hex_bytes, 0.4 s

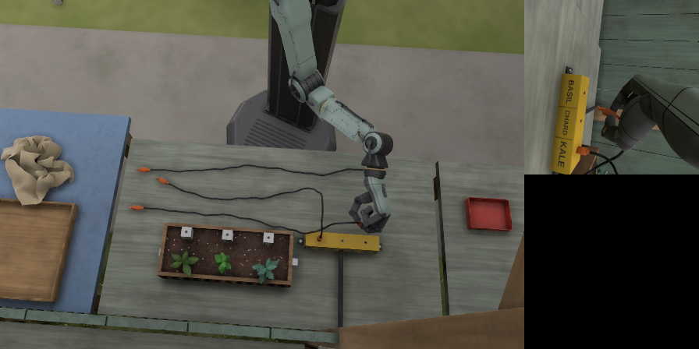R 294 1319 318, -59 57 -56, 62 -12 -77, 2, tips 24 40 128, 24 68 130, 8 54 76, -14 52 67. Base. Camera 1457, 0 94 35, 100 0 0

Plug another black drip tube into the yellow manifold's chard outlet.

6D28239787454C16BCFFF7F580E7FB7FC7E9800800800800800800800800800800
